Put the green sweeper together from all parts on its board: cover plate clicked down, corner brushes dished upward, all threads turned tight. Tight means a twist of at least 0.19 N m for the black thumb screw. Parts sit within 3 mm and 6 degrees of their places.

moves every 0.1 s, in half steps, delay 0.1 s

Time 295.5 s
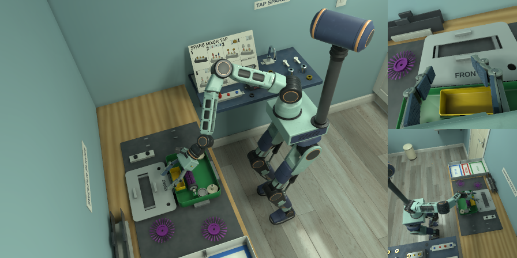C548 R432849475428560467459500591082e508752563

R448526507500512502500
R464522504500508500500
R478516501
hold
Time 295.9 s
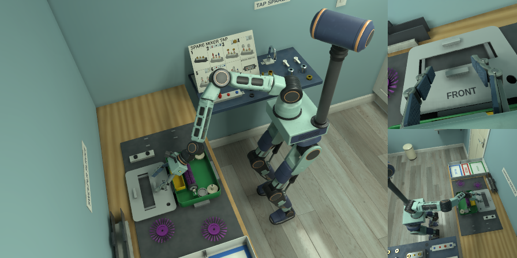C548 R419854476424560474468501595082e506760556

R500502502500502502500
hold
R500500500
R498508500
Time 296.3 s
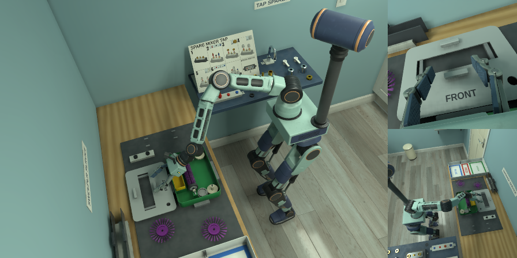C548 R418855476424560475469500595082e505761556

R498524500
R498534500500500498500
R500534500
R500522500
